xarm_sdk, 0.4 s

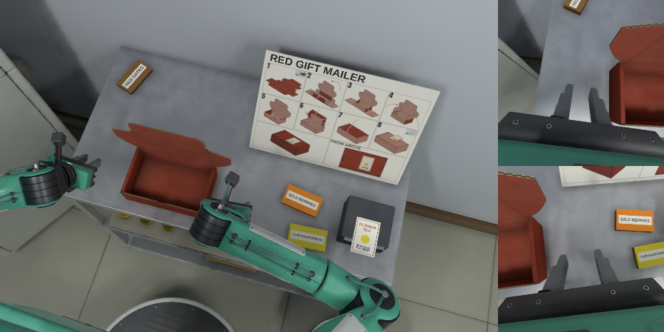R 504 -90 114, 50 -8 -86, 8 -99 14, 43. L 495 296 116, 61 0 -79, -2 -100 -2, 26. Base. Camera 205 -214 1263, 33 10 -94, 31 -95 1
right.set_servo_cartesian([504.0, -90.2, 113.7, 171.0, -28.9, 9.2])
right.set_gripper_position(330)
left.set_servo_cartesian([495.3, 295.5, 116.3, -178.8, -37.4, -2.1])
left.set_gripper_position(200)
base.move(0.0, 0.0, 0.0)

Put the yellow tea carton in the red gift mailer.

right.set_servo_cartesian([502.5, -189.2, 100.8, 176.1, -13.1, 6.9])
right.set_gripper_position(848)
left.set_servo_cartesian([560.4, 355.5, 111.0, -178.3, -29.6, -7.4])
base.move(0.0, -0.1, 0.0)
